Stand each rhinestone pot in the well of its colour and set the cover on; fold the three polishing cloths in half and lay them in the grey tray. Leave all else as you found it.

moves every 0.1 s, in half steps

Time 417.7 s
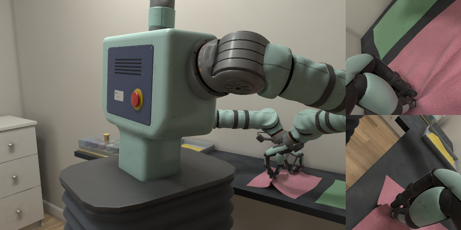C511 R581595498500600500426500567000t513535604i519543605m503542605e607526416 L607604527501600499420501560000t511469602i518463604m504459601e518550538

Lm500503500
Lt506475488
Lt506475488m500504499
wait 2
Lt506474488
Rt501514495i498490496m501496498 L498496499t505478490i497516491m501502499
R498496499 L498490499t505481492i497514492
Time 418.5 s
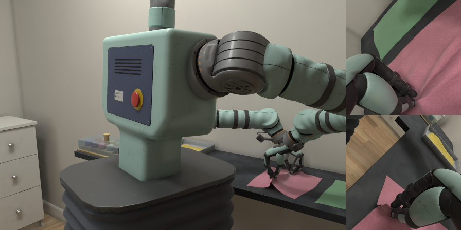C511 R581595498500600500426500567000t513535604i519543605m503542605e607526416 L607604527501600499420501560000t510468603i518463604m504459602e518550538

R498494499t502514494 L498484499t505483493i497513493m500501500
R497494498i498489495m500495498 L497476501t505484494i498512494
R496492500t501514494 L496468500502500501500t505485495i498511494m500501500
R496490500 L496464500t504486495
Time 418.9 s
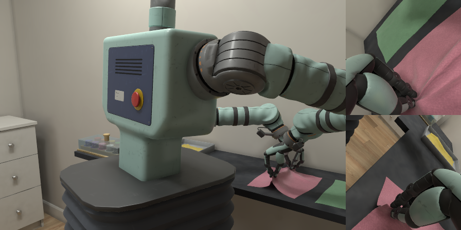C511 R581594498500600500426500567000t513535604i519543605m504542605e608526416 L607599527500600500420500560000t510469603i517462604m504458603e518549540

R498482499 L497462501
R498472499 L497460501501500498500t505487495i498511494m500501499
R498464499 L497458501504498498500t505488496i498511495
R498460499 L497460501504498498500
